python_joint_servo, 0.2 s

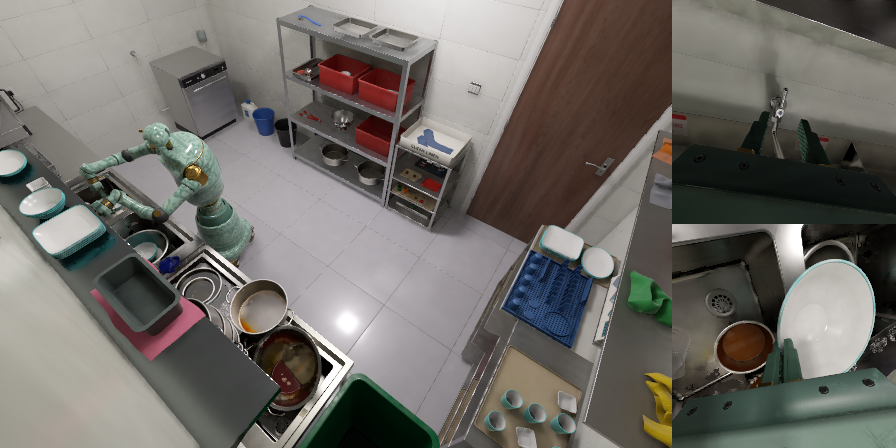R joints 60 50 -36 87 123 -112 58, 556 -305 893, 8 45 -89, -7 89 45, 2. L joints 80 9 -69 87 16 -100 105, 707 43 1075, 98 17 -9, -17 98 0, 40. Torso joints 254. Base. Camera 605 1918 2499, -47 -44 -76, -69 72 1
right.servo_j([1.050, 0.875, -0.627, 1.512, 2.140, -1.960, 1.009])
right.gripper.move(0.002)
left.servo_j([1.405, 0.162, -1.210, 1.523, 0.273, -1.738, 1.833])
left.gripper.move(0.040)
torso.move(0.254)
base.move(0.000, 0.000, 0.000)

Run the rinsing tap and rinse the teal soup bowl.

right.servo_j([1.038, 0.773, -0.627, 1.553, 2.031, -1.894, 1.015])
right.gripper.move(0.000)
left.servo_j([1.427, 0.158, -1.227, 1.459, 0.263, -1.672, 1.827])
